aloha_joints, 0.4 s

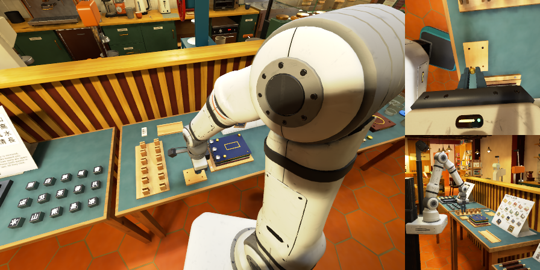R joints -42 12 136 0 32 106, 318 232 76, 0 0 -100, 90 43 0, 14. Torso joints 467. Base. Head 9 49. Camera 0 162 667, 65 10 -75, 16 -99 0
[-0.730, 0.205, 2.376, 0.003, 0.558, 1.852, 0.12, 0.467, 0.000, 0.000, 0.000, 0.156, 0.855]

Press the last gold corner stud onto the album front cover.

[-0.396, 0.138, 2.337, -0.009, 0.666, 1.537, 0.00, 0.466, 0.000, 0.000, 0.000, 0.155, 0.855]
